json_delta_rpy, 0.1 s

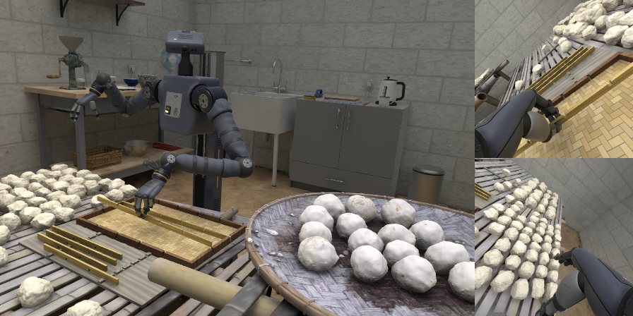R 382 -364 321, 0 0 -100, 100 0 0, 96, tips 15 -12 123, 21 106 124, 4 106 125, -13 107 122, -28 104 102. L 475 322 71, 11 3 -99, -96 -24 -11, 1, tips 15 -38 124, 24 -54 125, 6 -54 125, -10 -41 57, -22 -42 51. Base. Camera 1132 1427 623, -70 -67 -25, -71 71 6

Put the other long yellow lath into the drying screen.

{"left": {"position": {"x": -3.2, "y": -0.5, "z": -3.6}, "grip": 0.00}}
